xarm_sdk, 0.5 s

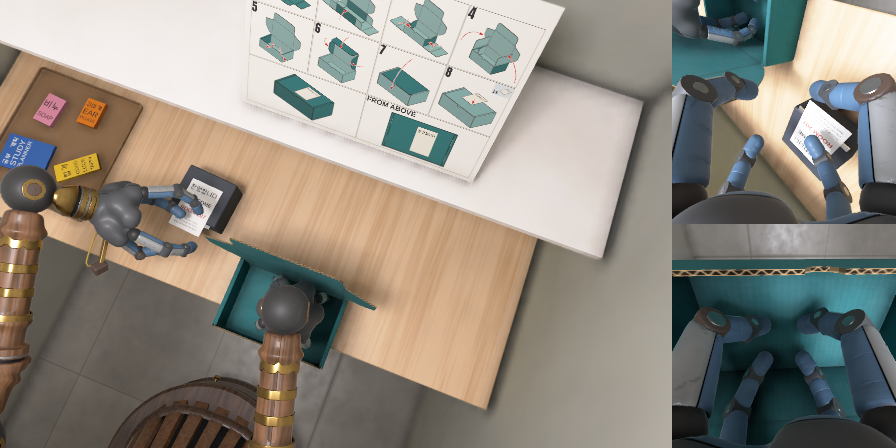R 590 -148 28, 2 6 -100, 71 70 6, 50, tips 0 -35 179, 35 0 179, 0 35 179, -35 0 178. L 663 115 145, 17 -69 -70, -81 31 -50, 86, tips 0 53 179, 53 0 179, 0 -53 179, -53 0 179. Base. Camera 573 -261 1134, 21 8 -97, 35 -94 0
right.set_servo_cartesian([590.1, -148.3, 28.4, 176.8, -1.3, 134.6])
right.set_gripper_position(217)
right.move_thumb(0.0, -34.8, 178.8)
right.move_index(34.8, -0.1, 179.1)
right.move_middle(0.3, 34.7, 179.0)
right.move_ring(-34.6, 0.2, 178.4)
left.set_servo_cartesian([662.9, 115.2, 144.6, -144.7, -30.6, -130.7])
left.set_gripper_position(374)
left.move_thumb(0.0, 52.9, 179.0)
left.move_index(53.0, 0.1, 179.0)
left.move_middle(-0.2, -52.7, 179.0)
left.move_ring(-53.3, 0.1, 179.1)
base.move(0.0, 0.0, 0.0)

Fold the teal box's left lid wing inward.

right.set_servo_cartesian([589.8, -154.8, 9.9, 178.9, 1.0, 133.6])
right.set_gripper_position(218)
right.move_thumb(0.0, -34.4, 178.8)
right.move_index(34.7, -0.2, 179.1)
right.move_middle(-0.1, 35.1, 178.4)
right.move_ring(-34.7, 0.2, 178.4)
left.set_servo_cartesian([723.1, 75.7, 145.7, -144.5, -30.2, -130.9])
left.set_gripper_position(376)
left.move_thumb(0.0, 53.3, 179.0)
left.move_index(53.0, -0.1, 179.0)
left.move_middle(-0.1, -52.6, 179.1)
left.move_ring(-53.2, 0.1, 179.1)
base.move(-0.1, 0.0, 0.0)
